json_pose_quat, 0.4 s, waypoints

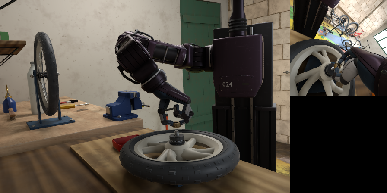R 502 -91 126, 0 0 -100, -59 81 0, 6, tips 15 26 90, 15 51 91, 5 38 53, -8 35 47, -18 34 43. Base. Camera 1036 119 278, -87 -48 -12, -48 88 -6
{"arm": {"position": [0.502, -0.091, 0.126], "rotation": [0.001, -0.309, 0.951, 0.001], "gripper": 0.006, "thumb": [0.015, 0.026, 0.090], "index": [0.015, 0.051, 0.091], "middle": [0.005, 0.038, 0.053], "ring": [-0.008, 0.035, 0.047], "little": [-0.018, 0.034, 0.043]}, "base": [0.000, 0.000, 0.000]}

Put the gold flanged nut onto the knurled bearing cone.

{"arm": {"position": [0.502, -0.091, 0.120], "gripper": 0.000, "thumb": [0.015, 0.031, 0.088], "index": [0.016, 0.046, 0.088], "middle": [0.005, 0.037, 0.054]}}
